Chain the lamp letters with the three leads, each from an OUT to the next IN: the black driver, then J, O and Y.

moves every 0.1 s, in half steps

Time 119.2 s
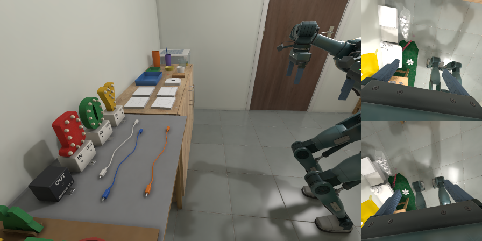C531 R633576462501600500521500598110e667532529 L632569375499600500520500598110e684536325

hold
B502500501
B506501502
B513503504
B520504507
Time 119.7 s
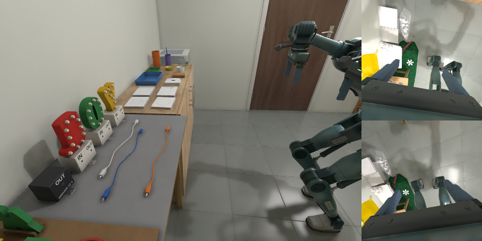C531 R630576461501600500520500598110e664532528 L629569374499600500520500598110e682536325

B526505509
B532506511
B538508513
B544509515
B549510517
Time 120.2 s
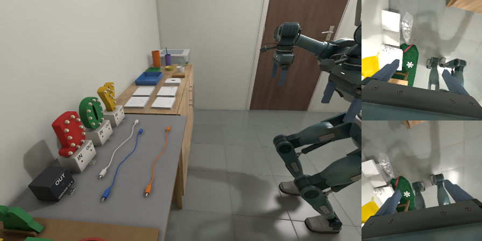C531 R609576456501600500515500599110e642532525 L612569369499600500515500599110e669536323

B553510519
B557511520
B561513521
B565514522
B568514524
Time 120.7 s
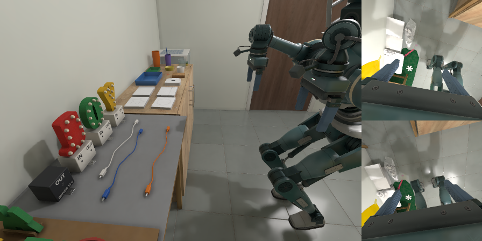C531 R580576447501600500508500600110e605532517 L589569361499600500508500600110e647536317

B570514525
B571515525
B572516525
B573516525
B573515525
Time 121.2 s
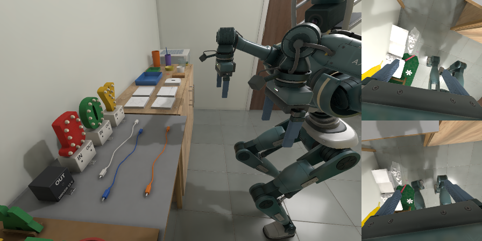C531 R542576431501600500499500600110e560532504 L559569346499600500499500600110e621536309

B573515525
B571515525
B569514524
B566513523
B563513522
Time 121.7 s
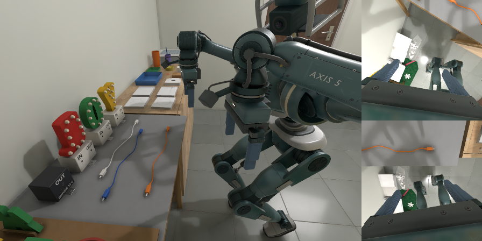C531 R502576411501600500489500599110e517532487 L528569328499600500489500599110e595536298

B560513521
B556512520
B552510518
B547509516
B541508514
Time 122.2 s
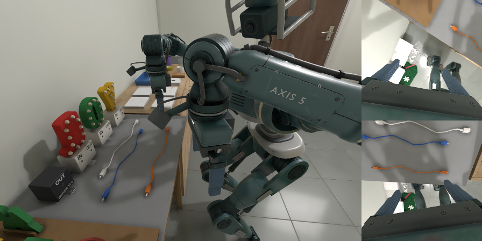C531 R477576395501600500483500598110e485532471 L507569314499600500482500598110e576536288

B536507512
B530506510
B524505509
B517503506
B510502504
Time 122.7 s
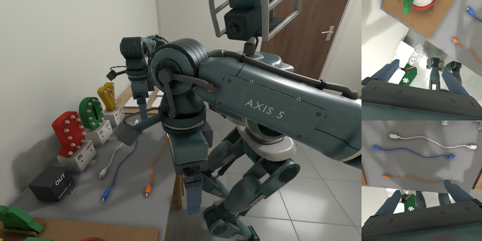C531 R465576387501600500480500598110e469532462 L499569307499600500479500598110e567536283

hold
hold
hold
hold
hold
hold
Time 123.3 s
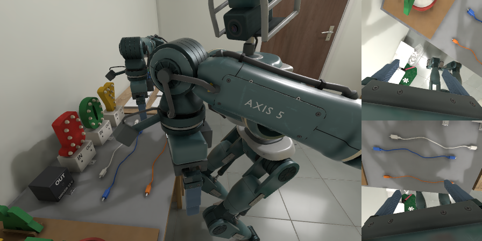C531 R465576386501600500479500598110e468532461 L498569307499600500479500598110e567536282

E498502
E481516
E452540
E422565
E407579
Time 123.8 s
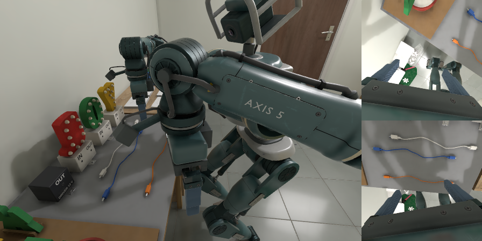C531 R465576386501600500479500598110e468532461 L498569307499600500479500598110e566536282

E413573
E440550
hold
hold
hold
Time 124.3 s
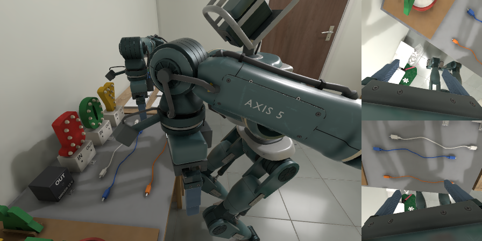C531 R465576386501600500479500598110e468532461 L498569307499600500479500598110e566536282

hold
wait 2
R500498510499506504460 L483500513499492504460
R498496520499514508460 L462502528499482508460e471484505
R496492532498522512460 L442506542496474509460e450480507
R497490540498526514460 L426512552496468513460
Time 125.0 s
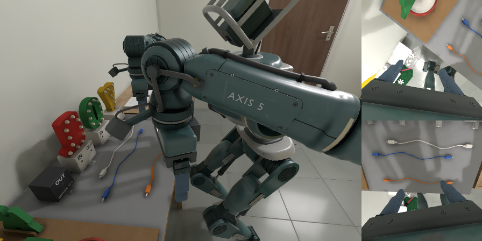C531 R465575390496600500488500599088e468530466 L491570312495600498468500595088e561533283

R496488544499528514460 L418518558493464515460
R496486546499530516460 L418522560493464515460
R496486546501530516460 L418528560493464515460
R496486546501530514466 L416532558491464515466
R498486546503530515500 L416536558490464512500e412460559
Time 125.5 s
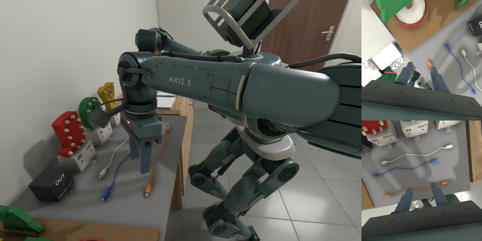C531 R463572402481598502516500599043e471525476 L470576327485598488439501579043e541522292

R497486548503528515500 L418540558490464512500e411466567
R497486548505528515500 L421542557490462512500e408476573
R498488546505530515500 L421546555488462512500e407488579
R498492546506530513500 L421550553488464510500e407500587
R498496546506528513500e523470518 L424552551486464510500
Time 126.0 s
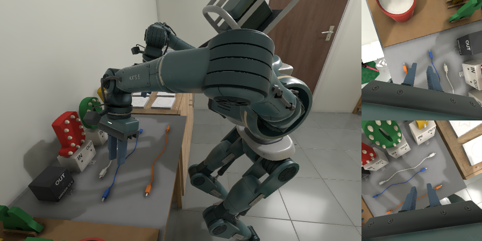C531 R463569415470594513541500591027e475520483 L449588343483595472417501555027e516517313

R498498544508528514500e528460513 L426554550486464510500e413534590
R498500542510530514500e525468509 L430556548484464509500e416556584
R499506540510530512500e522472504 L435558545484464507500e425562592
R499508538510528512500e522470500 L440556542485466505500
R502508533508522510500e516478499 L452544532487472504500e453562579
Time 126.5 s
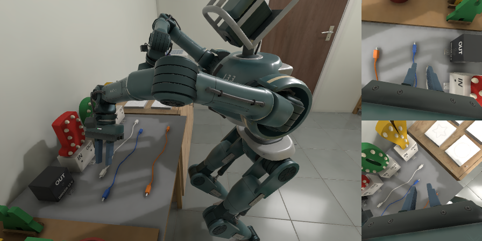C531 R462570426464589530564500577027e481512485 L431603356489589455403501525027e495531337

R500508522505516507500e507490497 L466532522491478503500e470560554
R500506510504510503500 L482516509495488503500e484536523
Le495510507
R500500500500500500500
R500500500 L500500500
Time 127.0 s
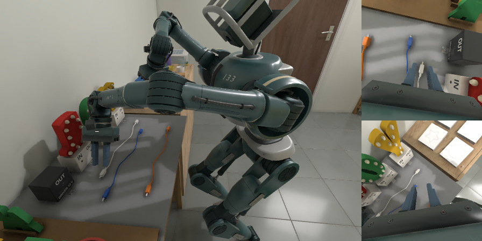C531 R462571429464587535570500571027e482510485 L427608359492587451401500515027e490539344

L498504500
L496520501500498500500
L493536505
L495542505
L498536502
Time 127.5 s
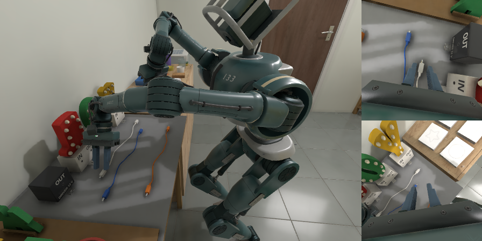C531 R462571429464587535570500572027e482510485 L426614360493587451401500515027e489543346

L500526498500498500500
L500516500
L500508500
hold
hold
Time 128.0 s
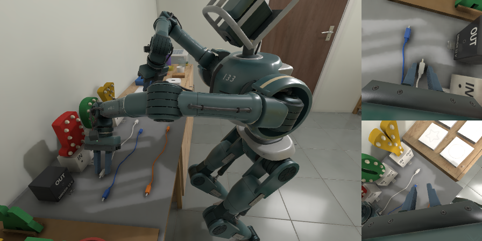C531 R462571429464587535570500572027e482510485 L426618359493587451401500514027e489546347

L500500500500500500473
hold
hold
hold
hold
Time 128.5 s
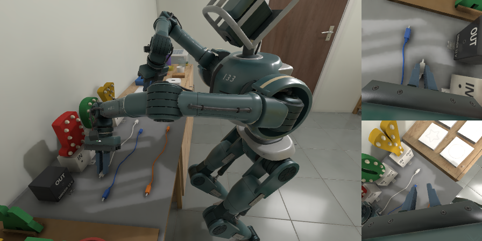C531 R462571429464587535570500572027e482510485 L426618359493587451401500514012e489546346

hold
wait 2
L498490500500508500500
L496480497500516500500
L495470493500526500500
L492466488500534500500e514464470
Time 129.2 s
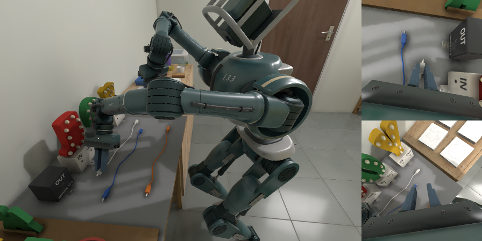C531 R462571429464587535570500572027e482510485 L425613358486587452404500528012e490542344

L490466486500538500500e518460467
L491470484500538500500
L493476482500538500500
L493478482500540500500
L491482480500540500500
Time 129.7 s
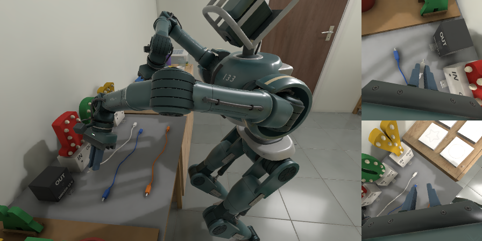C531 R462571429464587535570500572027e482511485 L423606354470587460420500560012e495534333

L491486480502538500500
L491492480502538500500
L491494480500538500500e521492461
L489498480500538500500e521494465
L489500482500538500500
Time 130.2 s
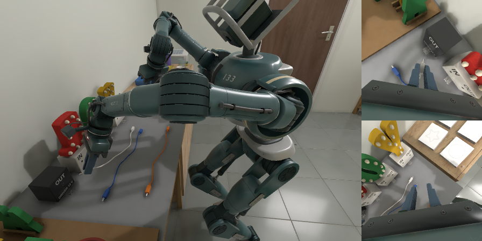C531 R462571429464587535570500572027e482511485 L420605349458587473446500584012e500532322

L489504482500538500500
L489506482500538500500
L487508483502538500500
L484510485502538500500
L484514487500540500500
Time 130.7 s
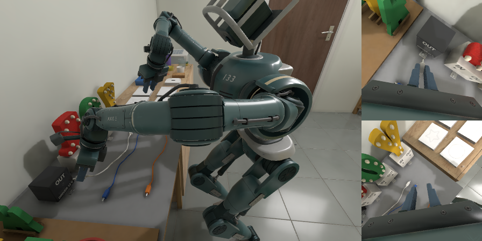C531 R462571429464587535570500572027e482511485 L417607344451587490479500598012e504536313

L484514489500540500500e508520479
L483516491500538500500e505524483
L483516493500536502500e502526486
L485514495500530502500e500526490
L488508498500522500500e499516496
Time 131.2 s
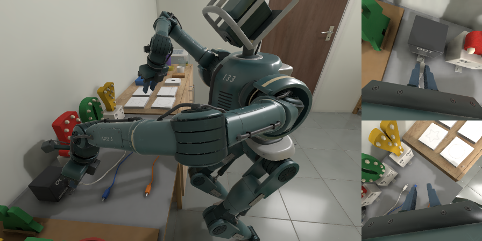C531 R462571429464587535570500572027e482511485 L412610342450586505510500600012e506543308

L494506499500512500500
hold
hold
hold
L492498497
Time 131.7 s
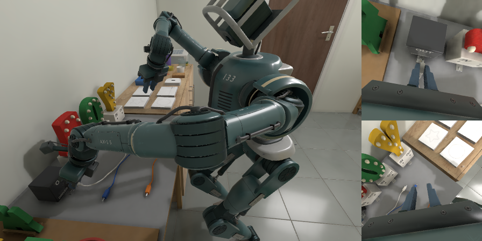C531 R462571429464587535570500572027e482510485 L412611342450586507513500599012e506544308

L485498495
L480500498
L480500500
L477500502
L475500504
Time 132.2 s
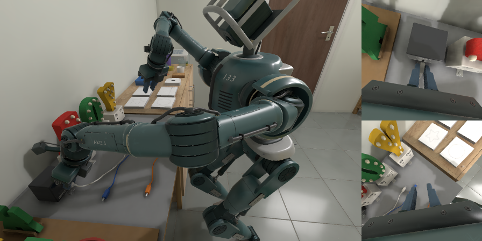C531 R463571429464587535570500572027e482510485 L407611342451587506513500599012e503546311

L469500505
L467502504502500502500
L471502503
L477502502
L492500501
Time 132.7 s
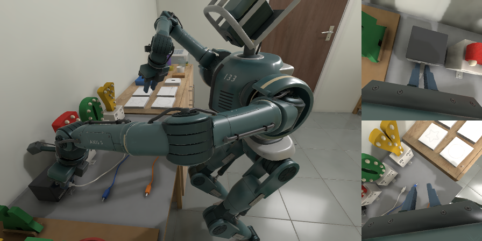C531 R463570429464587535570500572027e482510485 L406611342453588506513500599012e501547314

L504500499499500506500
L506500499500500502500
L506500501
hold
hold
L506500501500500500515
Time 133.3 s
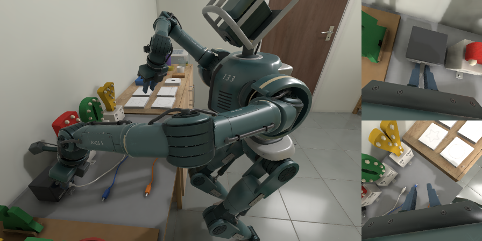C531 R462571429464587535570500571027e482510485 L406611342451587506513500599012e502547312

hold
hold
hold
hold
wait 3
L506484499500496500500
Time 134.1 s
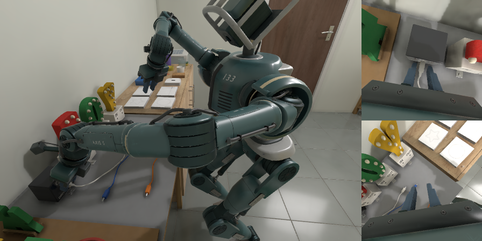C531 R462571429464587535570500572027e482510485 L407611342451587506513500599027e502546312

L515470497500492500500e511470494
L521466496500480500500
L523476494500468500500
L523482494500462500500
L525484494500460500500
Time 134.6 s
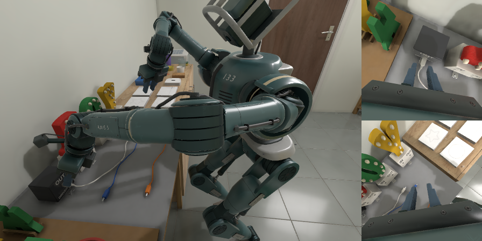C531 R462571429464587535570500572027e482510485 L412604341451587496492500600027e505538311

L525486494500460498500
L525490494500460498500
L525492494498460500500e499474516
L527496497498462500500e499474518
L527496497500462500500e497480518
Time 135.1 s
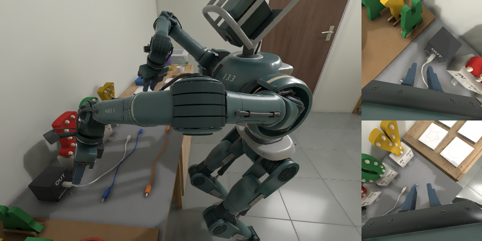C531 R462571429464587535570500572027e482510485 L419601339455587478457500590027e505531314

L525500496500460500500e495488515
L525502496500460500500e493506507
L527504497500462500500e493510505
L527508495500462500500
L525506498500462500500
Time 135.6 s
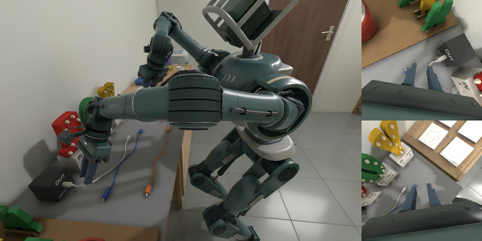C531 R462571429464587535570500572027e482511485 L426602338465587464428500569027e504531317

L525508498500460500500
L525512496498460500500
L527514499498462500500
L527514499500462500500
L525516498500462500500
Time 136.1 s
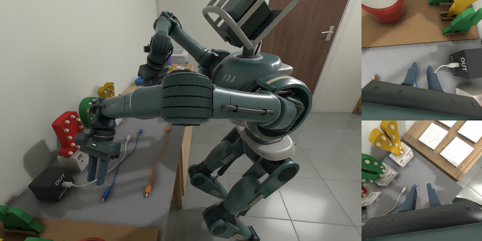C531 R462571429464587535570500572027e482511485 L433605338480587454408499539027e501532321

L523518498500462498500e487506518
L516514499500468498500
L512510500500478500500
L508506499500488500500
hold
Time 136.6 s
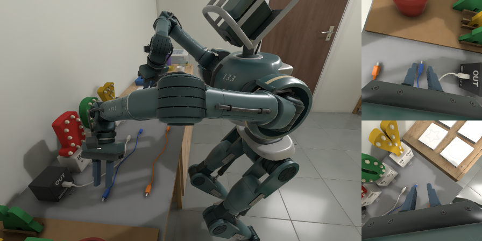C531 R462571429464587535570500572027e482510485 L437608338492587451401500515027e499534324

hold
L496520501500498500500
L496538501500496500500
L496544499
L498536500
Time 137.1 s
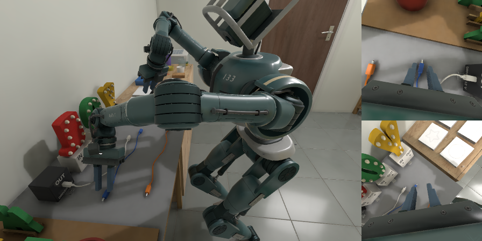C531 R462571429464587535570500572027e482510485 L436614338494587451401500513027e497538324

L500526500e495524495
L500516500e497524491
hold
L500502500
hold
